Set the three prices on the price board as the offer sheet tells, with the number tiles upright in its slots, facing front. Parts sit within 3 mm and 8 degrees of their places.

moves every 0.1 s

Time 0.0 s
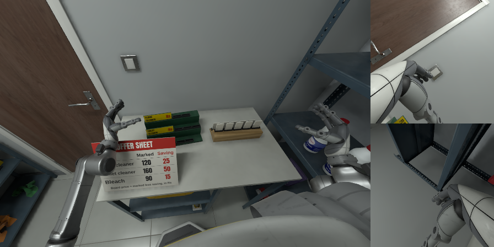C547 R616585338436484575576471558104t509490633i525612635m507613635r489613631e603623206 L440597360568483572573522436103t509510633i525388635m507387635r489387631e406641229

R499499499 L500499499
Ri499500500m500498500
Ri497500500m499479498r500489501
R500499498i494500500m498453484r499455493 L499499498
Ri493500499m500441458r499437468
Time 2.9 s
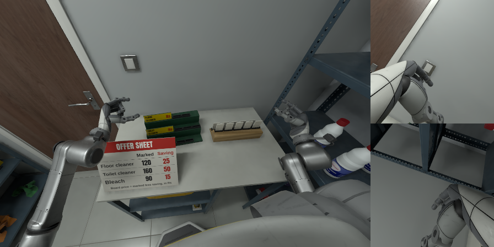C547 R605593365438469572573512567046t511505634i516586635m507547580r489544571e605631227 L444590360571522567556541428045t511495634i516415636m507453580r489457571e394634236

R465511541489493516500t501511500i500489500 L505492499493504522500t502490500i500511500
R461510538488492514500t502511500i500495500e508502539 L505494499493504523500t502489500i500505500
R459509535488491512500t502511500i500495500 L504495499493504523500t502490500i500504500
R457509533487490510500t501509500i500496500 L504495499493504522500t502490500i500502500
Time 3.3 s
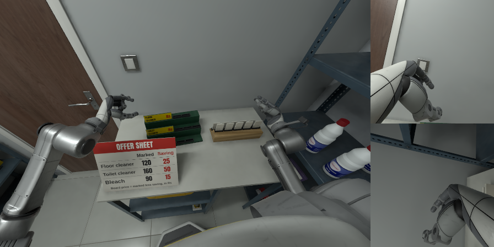C547 R588597382436468570559537572028t513518634i516578636m507547580r489544571e607634244 L446590360562551560537549421028t513483634i516422636m507453580r489457571e381621246

R454508530487489509500t501508500 L503495499493504522500t501492500
R452506527487489508500t500501500i501495499 L503495500493503523500t499499500i500506499
R450505523487489506500t501513498i502483496m500500498r500500498 L502496499493503523500t501487498i502518496m500500498r500500498
R449504520486488504500t500500501i499500500m500500501r500499500e503494542 L502496499493504522500t500499500i499500500m500499500r500500501e487464527
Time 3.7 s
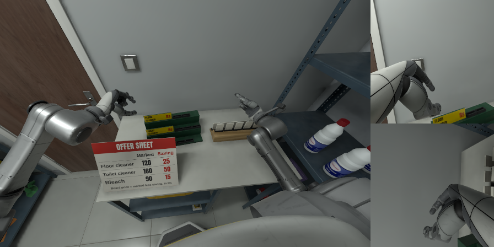C547 R567601394429472564542556571013t515527633i518567634m507547579r489544570e610632260 L447590359544574551516550415013t515473633i518434634m507453579r489457570e372606256

R447503517486487503500t500499500i499503501m500500501r500500501e503491543 L501497499493504522500t500498500i500498500m500500501r500500501e491465527
R446502513486487502500t500497501i499509502r500500501e505487543 L501497499493504522500i499490502r500500501
R445501509486487500500e507483544 L500498498493504523500
R445500506486486499500e506481545 L500499498493503522500
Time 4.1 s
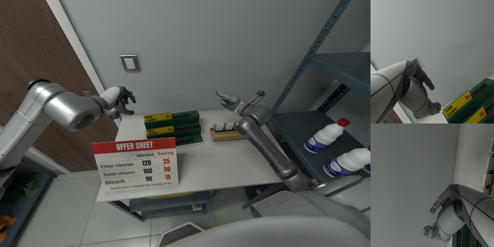C547 R543602399418481554527571565019t514525634i517574635m507547581r489543571e611628278 L446590359519589541496543410019t514475634i517425635m507453581r489457571e369591267

R444500502486486498500e504478547 L499500498493503522500
R445501498486485496500e502476547 L499501498493503522500
R445500493485484493500e499473549 L499503497493503522500
R445499488485484491500e496470550 L499504497492504522500
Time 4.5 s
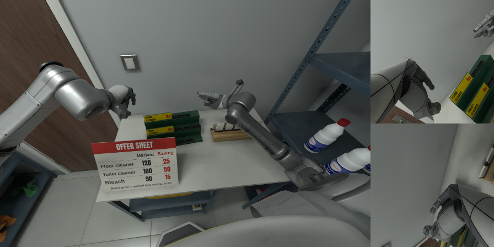C547 R519604398408497538519582554019t514526634i517575635m507547581r489543571e611619296 L444592358490594532480529407019t514475634i517424636m507453581r489457571e370579277

R447499483485483488500e492467551 L499506496492504523500
R451500479484482485500e488465552 L501508495493503523500
R458500476485483483500e484464550 L503510493494503521500e511468522
R466499474487484480500 L504512492494503520500e510459521
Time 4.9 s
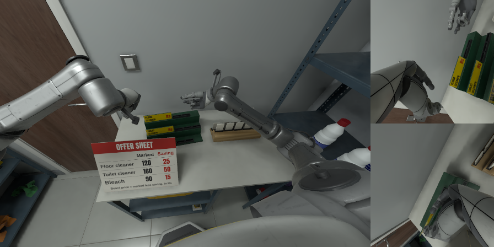C547 R500605388404522514526588540019t514526634i517575635m507547581r489543571e606606316 L444596356461589524468511406019t514475634i517424636m507453581r489457571e375567286

R475498473488485479500 L505511492495503517500e512462519
R483497474490486479500 L506510493496502512500e513472516
R490496479492488481500 L504507494497501507500e509483510
R496496484494492484500
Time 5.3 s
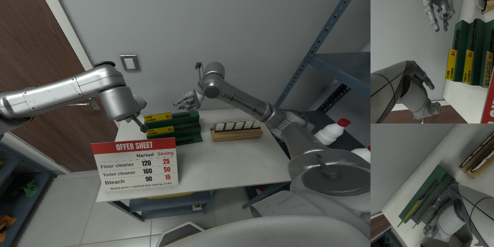C547 R494606378413549493544583535019t514526634i517575635m507547581r489543571e599593330 L445600354447582521465501406019t514475634i517424636m507453581r489457571e379555292

R499497489497495490500
hold
L501499499500500500500
L501499499
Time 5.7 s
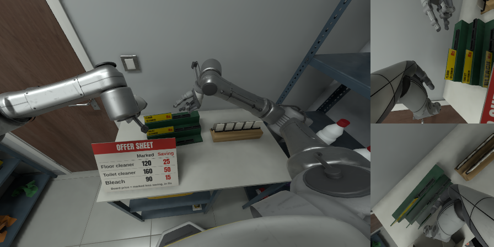C547 R494606376416554490548581535019t514526634i517575635m507547581r489543571e598590333 L445601354447583521465501406019t514475634i517424636m507453581r489457571e380555293

hold
hold
L499499498
R498498497 L499499497
R498498497
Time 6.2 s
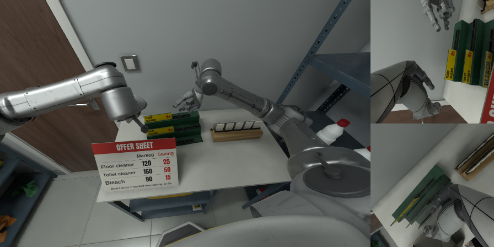C547 R494606376416554490548581535019t514526634i517575635m507547581r489543571e597590333 L445601353447583521465501406019t514475634i517424636m507453581r489457571e380555293

hold
hold
hold
Re490513500
Re482525497
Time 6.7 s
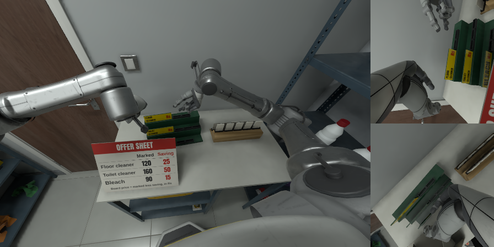C547 R494606376416554490548581535019t514526634i517575635m507547581r489543571e596591333 L445600353447583521465501406019t514475634i517424636m507453581r489457571e380555293

Re477529495 L499498498
Re481522496
hold
hold
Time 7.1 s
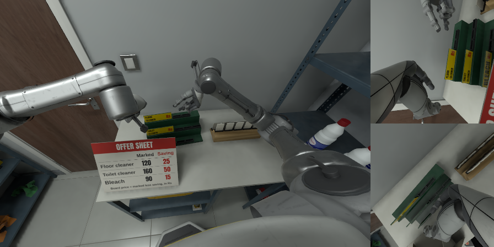C547 R494605376416554490548581535019t514526634i517575635m507547581r489543571e590600331 L445599353448583521465501406019t514475634i517424636m507453581r489457571e380554293

R499499499500500499500
hold
R500499498500500500500
B500500497
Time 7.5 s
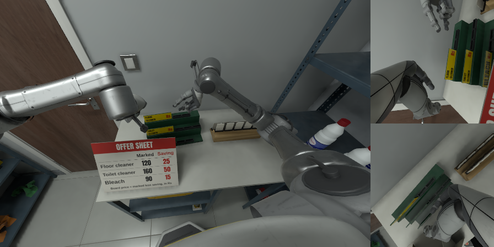C547 R494605376417554489548581534019t514526634i517575635m507547581r489543571e590599332 L445599353447583521465501406019t514475634i517424636m507453581r489457571e380554293

B499499487
B497497473
B495495458
B493494445
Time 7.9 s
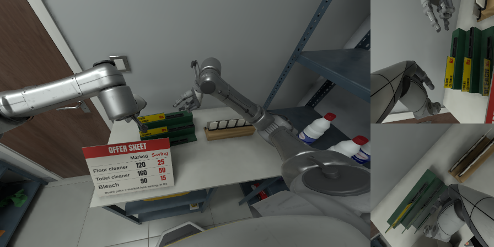C547 R494605376417554490548581534019t514526634i517575635m507547581r489543571e591599332 L446600353448583521465501406019t514475634i517424636m507453581r489457571e381554293

B492493436
B491492430
B491492428
B492492430
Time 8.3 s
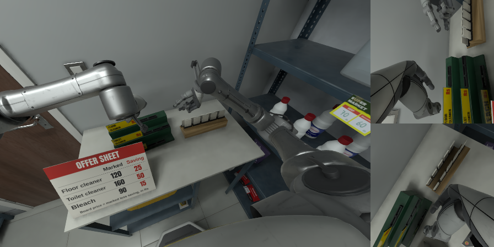C547 R494605376417554489548581534019t514526634i517575635m507547581r489543571e590599331 L445599353447583520465501406019t514475634i517424636m507453581r489457571e379554293

B493493435
R498499499 B493494443
B494495455
B496496470
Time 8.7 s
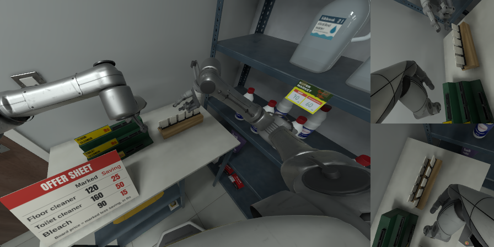C547 R493605376416554489548581534019t514526634i517575635m507547581r489543571e589599331 L445599353447582520465501406019t514475634i517424636m507453581r489457571e379554293

B499498486
hold
hold
hold
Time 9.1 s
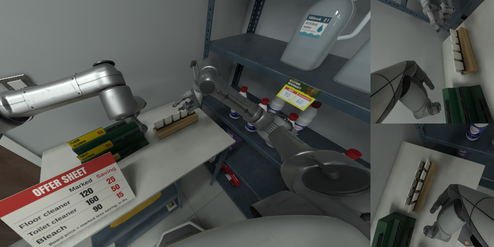C547 R493605376417554489548581534019t514526634i517575635m507547581r489543571e590599332 L445600353447583520465501406019t514475634i517424636m507453581r489457571e380554293

hold
hold
hold
hold
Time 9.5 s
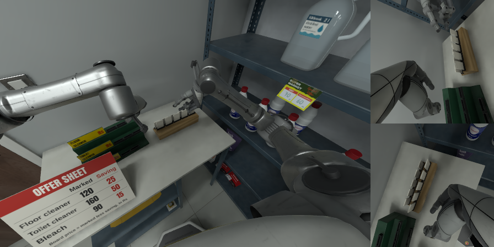C547 R494605376417554490548581534019t514526634i517575635m507547581r489543571e590599332 L445599353447583521465501406019t514475634i517424636m507453581r489457571e379554293

hold
R499501499 L499501499
R500506498e498507501 L500506498e500508500
R500514498e498516501 L500514498e500517500
